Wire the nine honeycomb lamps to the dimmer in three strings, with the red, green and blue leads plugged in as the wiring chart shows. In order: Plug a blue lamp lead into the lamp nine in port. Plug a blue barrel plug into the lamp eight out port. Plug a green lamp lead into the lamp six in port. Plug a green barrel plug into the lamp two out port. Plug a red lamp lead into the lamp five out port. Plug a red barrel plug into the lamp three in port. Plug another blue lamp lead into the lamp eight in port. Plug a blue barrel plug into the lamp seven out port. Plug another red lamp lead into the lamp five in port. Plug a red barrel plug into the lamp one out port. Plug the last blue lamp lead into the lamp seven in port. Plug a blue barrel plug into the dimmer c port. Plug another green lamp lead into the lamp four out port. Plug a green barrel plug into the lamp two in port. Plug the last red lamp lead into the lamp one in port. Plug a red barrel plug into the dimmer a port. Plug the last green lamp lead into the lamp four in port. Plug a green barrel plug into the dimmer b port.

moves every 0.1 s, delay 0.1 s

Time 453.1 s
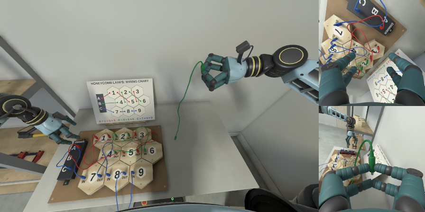C549 R530550333407531522513470594005t518490607i519511607m481505607r481495607e622555259 L401612309516598511442501582066t519542629i519459629m481459629r481541629e370554230 E495548

R469463487 L554492507500510499500t500486484i500512484m500513484r500487484e501502531
R469463487 L555492507500509499500t500499499i500501500m500501500r500499500e503501535
R471463488 L555493508500509499500t500498497i500502496m500502496r500498496e505501538
R474463489 L555494507500509499500t500497498i500504498m500504498r500495498e507500539
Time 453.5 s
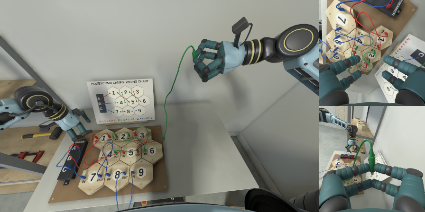C549 R521540330407531522513470594005t518490607i519511607m481505607r481495607e620554264 L417610312517598509451501587046t519532618i519469617m481469617r481531617e370555238 E495548

R479463491 L555494507500509499500t500491494i500512493m500513493r500487493
R484463493 L555494507500508499500t500499497i500500497m500501497r500500497
R490469495 L555494507501508499500t500498498i500503498m500503498r500498498
R495480496500500501500 L555495507501509499500t500503500i500495500m500495500r500505500
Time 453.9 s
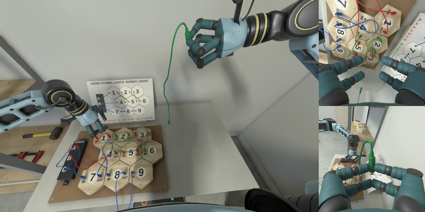C549 R514527327407531522513470594005t518490607i519511607m481505607r481495607e616551272 L435608314518598507460501591034t519526612i519476612m481476612r481524612e374555251 E495548

L555496506501509499500
L555496506500509499500
L555496506500510499500e528497542
L555496507501510499500
